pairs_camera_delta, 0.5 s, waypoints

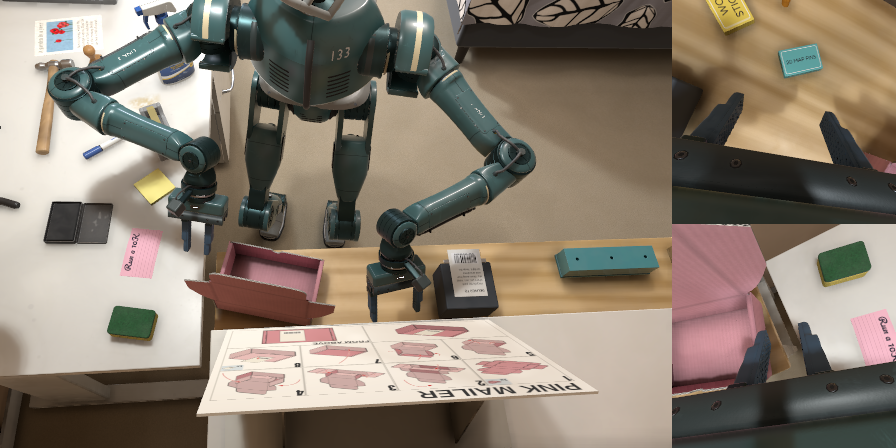R -293 47 1111, -15 86 48, -99 -17 -1, 32. L 125 183 1113, 5 84 54, -96 19 -21, 85. Base. Camera 1223, 8 -43 -90

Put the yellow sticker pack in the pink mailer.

R: position x=+0 y=+1 z=+1 | L: position x=+102 y=+96 z=+0 rotation rx=+6.4 ry=-16.4 rz=-30.5 | base forward=+0 left=+0 turn_left=+0.0
